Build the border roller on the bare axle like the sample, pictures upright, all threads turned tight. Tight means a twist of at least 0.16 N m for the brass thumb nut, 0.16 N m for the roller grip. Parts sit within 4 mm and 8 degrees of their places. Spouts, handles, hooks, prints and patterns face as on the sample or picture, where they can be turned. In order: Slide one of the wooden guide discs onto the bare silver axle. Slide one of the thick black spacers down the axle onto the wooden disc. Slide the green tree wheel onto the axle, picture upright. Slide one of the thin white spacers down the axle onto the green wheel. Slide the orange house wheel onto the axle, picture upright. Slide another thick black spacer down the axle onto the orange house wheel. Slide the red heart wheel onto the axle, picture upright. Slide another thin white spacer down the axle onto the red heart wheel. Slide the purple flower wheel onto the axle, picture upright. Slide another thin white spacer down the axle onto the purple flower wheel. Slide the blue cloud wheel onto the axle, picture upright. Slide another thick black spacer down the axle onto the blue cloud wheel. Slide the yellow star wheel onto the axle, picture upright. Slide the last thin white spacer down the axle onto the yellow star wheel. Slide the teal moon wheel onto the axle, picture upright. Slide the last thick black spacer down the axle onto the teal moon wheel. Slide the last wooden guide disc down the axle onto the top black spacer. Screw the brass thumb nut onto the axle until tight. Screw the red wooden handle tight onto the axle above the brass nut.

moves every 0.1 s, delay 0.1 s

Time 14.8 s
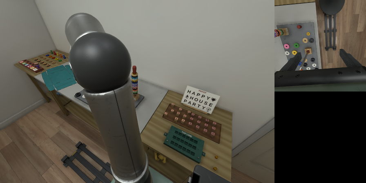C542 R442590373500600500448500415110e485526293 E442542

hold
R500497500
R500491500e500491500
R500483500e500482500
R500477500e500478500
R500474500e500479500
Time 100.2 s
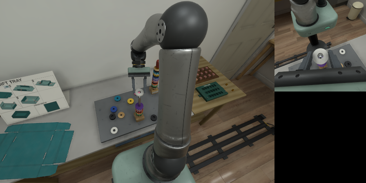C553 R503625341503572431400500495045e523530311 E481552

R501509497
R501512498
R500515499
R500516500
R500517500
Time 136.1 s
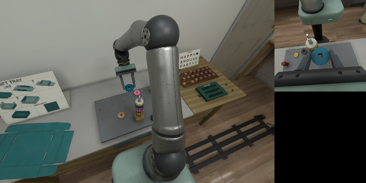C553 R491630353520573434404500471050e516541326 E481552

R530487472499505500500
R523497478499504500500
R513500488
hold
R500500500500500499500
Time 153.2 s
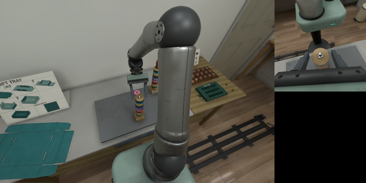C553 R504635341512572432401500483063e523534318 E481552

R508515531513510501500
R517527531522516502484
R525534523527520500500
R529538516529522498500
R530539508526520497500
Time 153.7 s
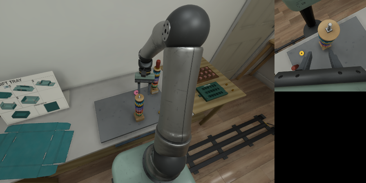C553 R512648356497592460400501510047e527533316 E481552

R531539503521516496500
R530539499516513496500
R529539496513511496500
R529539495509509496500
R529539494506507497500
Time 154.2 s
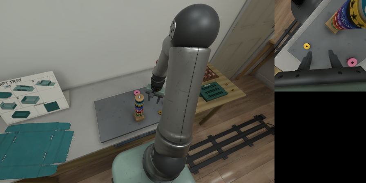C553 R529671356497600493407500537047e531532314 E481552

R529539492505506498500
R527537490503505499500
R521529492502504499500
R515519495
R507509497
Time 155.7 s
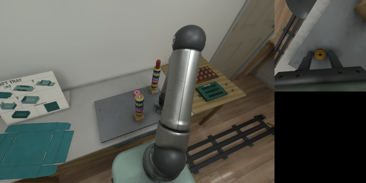C553 R544700351500600500411500546036e541552337 E481552

hold
hold
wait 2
R499488499
R498474499
R494461497
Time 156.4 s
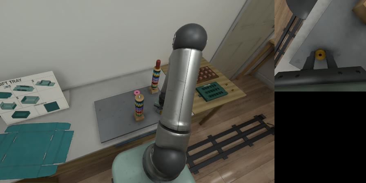C553 R543696351500600500411500546030e540550335 E481552

R489453496
R485449494
R483450493499498500500
R481451493499487500500
R481453492500474500500
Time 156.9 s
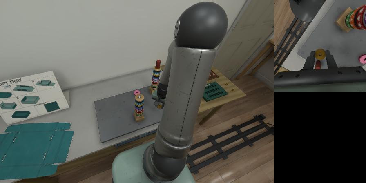C553 R536669348500600500409500542030e533531311 E481552

R485459492500463500500
R489466494499456500500
R491472497499454500500
R493476498500453501500
R494478498500453501500
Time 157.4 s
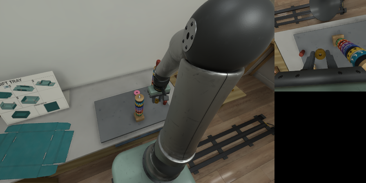C553 R529649345500600500406500466030e529522288 E481552

R494480499500453500500
R494482499500453500500
R495483500500453500500
R494483500500453500500
R492484500500453500500
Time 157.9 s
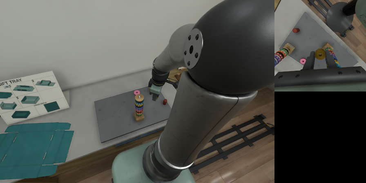C553 R525638344500600500469500405030e527520277 E481552

R491485499500453500500
R490485499500452500500
R488486499500452500500
R485488497500453500500
R483489496500453500500
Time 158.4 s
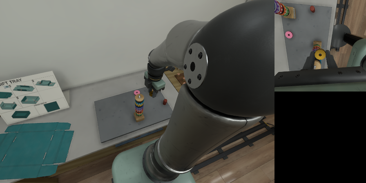C553 R519630343500600500557500418030e525519270 E481552

R480489495500453500500
R476492493500453500500
R473495492500455500500
R477498492500466501500e496500495
R483501494500478501500e496500497
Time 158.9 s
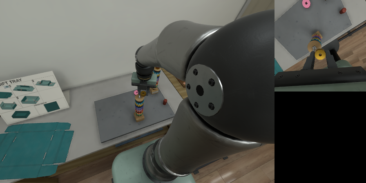C553 R507626340501600500600499491030e524519265 E481552

R491501497500489500500
R497500499500496500500
hold
hold
R500504506500501500500
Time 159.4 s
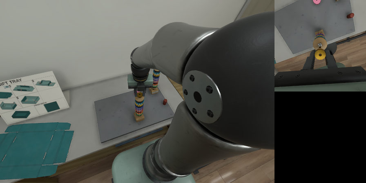C553 R503626339500600501600500506030e523519264 E481552

R500507511500502500500
R500508509
R500506503500501500500
R500503501
hold
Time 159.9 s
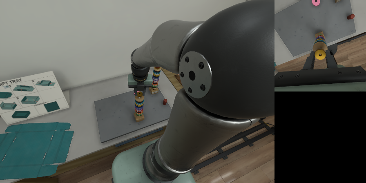C553 R503629342500600500600500504030e523519270 E481552

hold
hold
R500500499
hold
R500502499
R500505500
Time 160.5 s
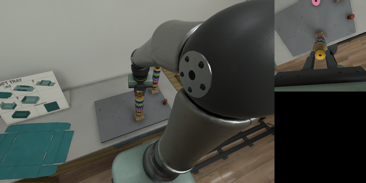C553 R503630342500600500600500504030e523519270 E481552

R500509500
R500511500
R500508500
R500505500
hold
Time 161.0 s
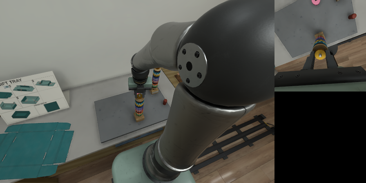C553 R503634342500600500600500504030e524519273 E481552

hold
R500503500500519500500
R500503500500538500500
R500503500500547500500
R500503500500552500500
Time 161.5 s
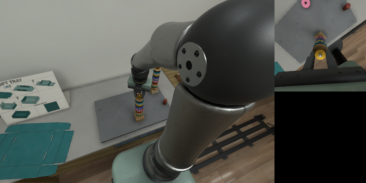C553 R503634342500600500594500467030e524519273 E481552

R499503500500554500500
R499503500500554500500
R500503501500554500500
R500503501500555500500
R500503501500555500500
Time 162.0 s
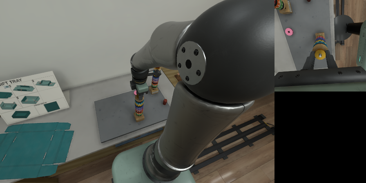C553 R503634342500600500521500402030e524520274 E481552

R500503500501555500500
R500503500501555500500
R500503501500555500500
R500503501500555500500
R500503501501555500500
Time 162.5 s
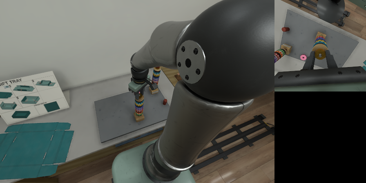C553 R503634342501600499419500441030e524520274 E481552

R500503500501555500500
R501503500500554500500
R501503500500554501500
R500503500500555500500
R500503500500555500500
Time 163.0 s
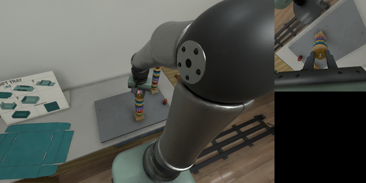C553 R503634342500600500408500540030e524520274 E481552

R500503500500555500500
R500503500500555500500
R500503500500554500500
R500503500501554500500
R500503500501555500500
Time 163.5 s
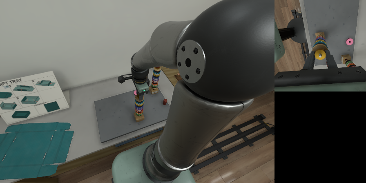C553 R503634342500600499477501597030e524520274 E481552

R500503500501555501500
R500503500500555501500
R500503500500555500500
R500503500500552500500
R500503500500540500500
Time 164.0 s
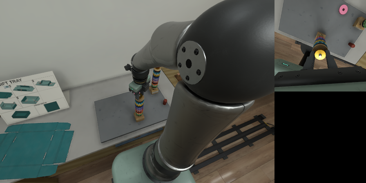C553 R503634342500600500573500569030e524520274 E481552

R500503500500526500511
R500503500500513500500
hold
R500503500500501500500
hold
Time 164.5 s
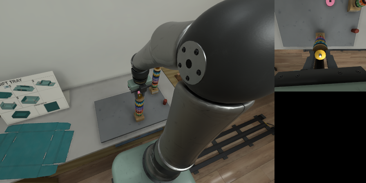C553 R503634342500600500591500541030e524520274 E481552

R500502500
hold
hold
hold
R500500500500482500500
R500500500500464500500
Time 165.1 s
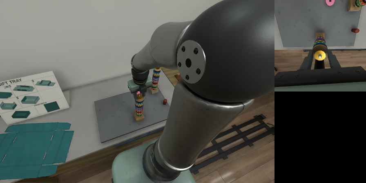C553 R503635342500600500591500541041e524520274 E481552

R500500500500454500500
R500500500500449500500
R500500500500448500500
R500500500500447500500
R500500500500447500500
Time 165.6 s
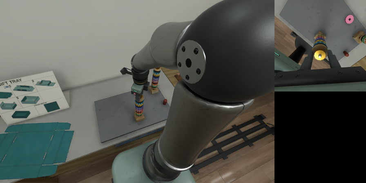C553 R503635342500600500528500596041e524520274 E481552

R500500500500447500500
R500500501500448500500
R500500501500448500500
R500500500500448500500
R500499500500447500500
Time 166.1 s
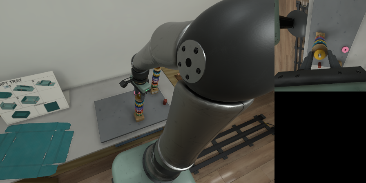C553 R503635342500600500433500574041e524520274 E481552

R500499500500447500500
R500500500500447500500
R500500500500447500500
R500500500500448499500
R500500500500448499500
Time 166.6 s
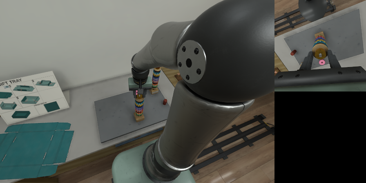C553 R503634342500600500404500472041e524520274 E481552

R500500500500447500500
R500500500500447500500
R500500500500448500500
R500500500500448500500
R500500500500447500500
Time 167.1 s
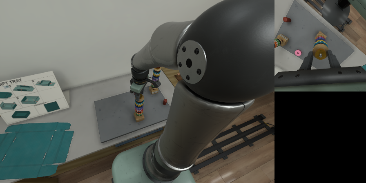C553 R503634342500600500464500407041e524520274 E481552

R500500500500447500500
R500500500500448500500
R500500500500448500500
R500500500500448500500
R500500500500447500500
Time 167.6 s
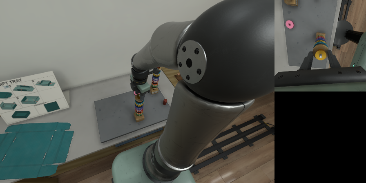C553 R503634342500600500568500426041e524520274 E481552

R500500500500449500500
R500499500500462500500
R500499500500476500500
R500500500500488500500
hold
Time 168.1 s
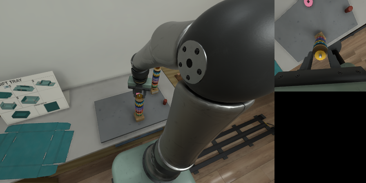C553 R503634342500600500599500489041e524520274 E481552

hold
R500500500500500500477
hold
hold
hold
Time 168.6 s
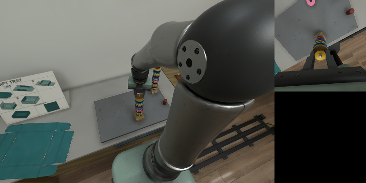C553 R503634342500600500600500490030e524520274 E481552

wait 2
R500500500500518500500
R500500500500537500500
R500500500500546500500
R500500500500550500500
R500500500500552500500
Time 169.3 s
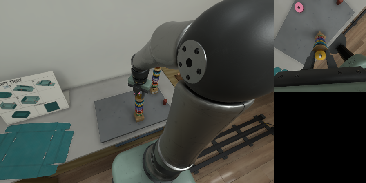C553 R503634342500600500585500447030e524520274 E481552

R500500500501553500500
R499500500501553500500
R499500500500552500500
R500500501500552500500
R500500501501553500500
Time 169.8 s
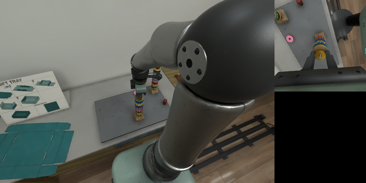C553 R503634342501600500490500401030e524520274 E481552

R500500501501553500500
R500500501501553500500
R500500501501553500500
R500500500501553500500
R500500500500552500500
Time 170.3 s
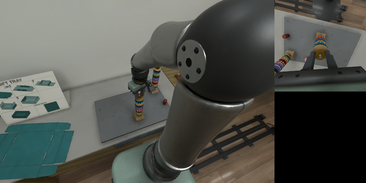C553 R503634342500600500415500448030e524520274 E481552

R500500500500552500500
R500500500500553500500
R500500500500553500500
R500500500500553500500
R500500500501553500500
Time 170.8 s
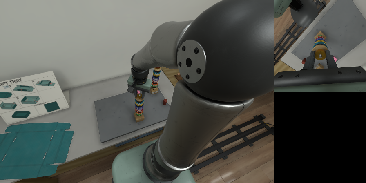C553 R503634342500600499416500554030e524520274 E481552

R500500500501553500500
R500500501500553500500
R500500501500552500500
R500500500501553500500
R500500500501553500500
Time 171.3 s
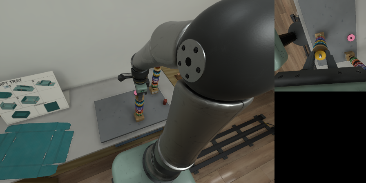C553 R503634342500600499491501600030e524520275 E481552

R500500500501552500500
R500500501501553500500
R500500500501550500500
R500500500501538500500
R500500500500525500511
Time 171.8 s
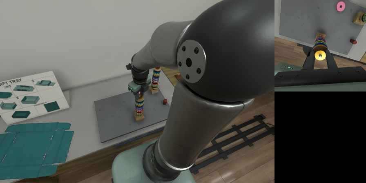C553 R503634342500600500579500561030e524520274 E481552

R500500500500513500500
hold
hold
hold
hold
R500500500500482500500
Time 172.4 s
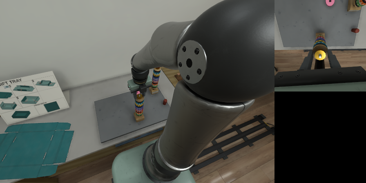C553 R503634342500600500591500541041e524520274 E481552

R500500500500463500500
R500500500500453500500
R500500500500449500500
R500500500500447500500
R500500500500446500500
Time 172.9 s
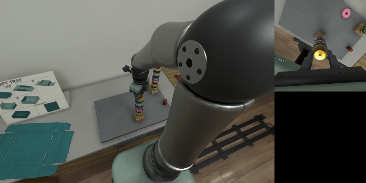C553 R503634342500600500537500593041e524520274 E481552

R500500500500446500500
R500500500500447500500
R500500500500447500500
R500500500500447500500
R500500500500447500500
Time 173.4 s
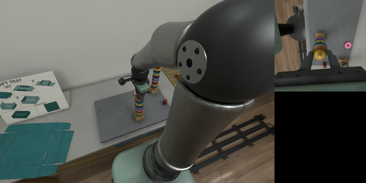C553 R503634342500600500447500585041e524520274 E481552

R500500500500447500500
R500500500500447500500
R500500500500447500500
R500500500500447500500
R500500500500447500500
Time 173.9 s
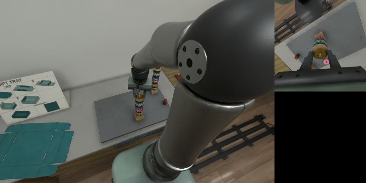C553 R503634342500600500400500499041e524520274 E481552

R500500500500447500500
R500500500500446499500
R501500500500446499500
R500500500500447500500
R500500500500447500500
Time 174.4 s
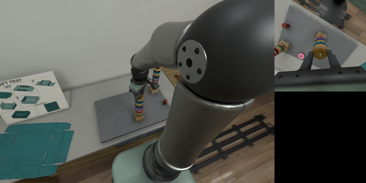C553 R503634342501600500450500414041e524520274 E481552

R500500500500447500500
R500500500500447500500
R500500500500447500500
R500500500500446500500
R500500500500446500500
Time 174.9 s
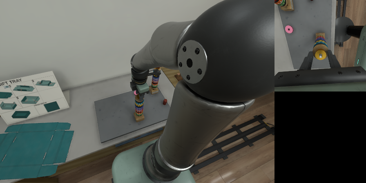C553 R503634342500600500548500412041e524520274 E481552

R500500500500447500500
R500500500500450500500
R500500500500461500500
R500500500500475500500
R500500500500488500500
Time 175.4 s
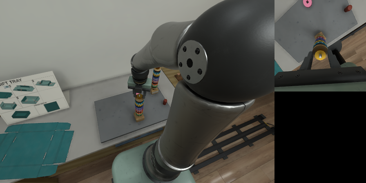C553 R503634342500600500599500486041e524520274 E481552

hold
hold
R500500500500500500477
hold
hold
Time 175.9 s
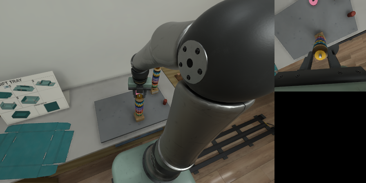C553 R503634342500600500600500497033e524520274 E481552

hold
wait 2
R500500500500518500500
R500500500500537500500
R500500500500546500500
R500500500500551500500
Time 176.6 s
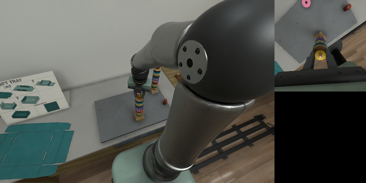C553 R503634342500600500592500461030e524520274 E481552

R500500500500553500500
R500500501500553500500
R499500501500553500500
R499500500501553500500
R500500500501554500500
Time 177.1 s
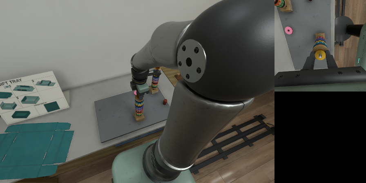C553 R503634342501600499516499401030e524520274 E481552

R500500501501554500500
R500500501501553500500
R500500501501553500500
R500500501501553500500
R500500501501553500500
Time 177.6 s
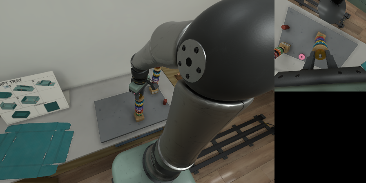C553 R503634342500600499423500436030e524520275 E481552

R500500500501554500500
R500500500500554500500
R500500500500553500500
R500500500500553500500
R500500500500553500500
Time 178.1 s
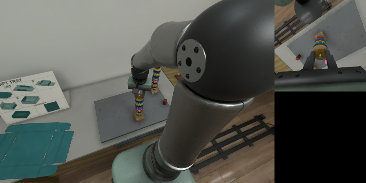C553 R503634342500600500403500523030e524520275 E481552

R500500500500553500500
R500500500500554500500
R500500500501554500500
R500500500501554500500
R500500500500553500500
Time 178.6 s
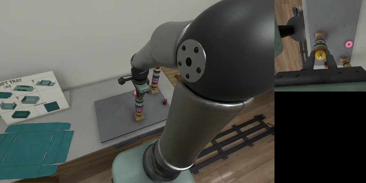C553 R503634342500600500470500595030e524520275 E481552

R500500501500553500500
R500500501501553500500
R500500500501553500500
R500500500501551500500
R500500500501539500500
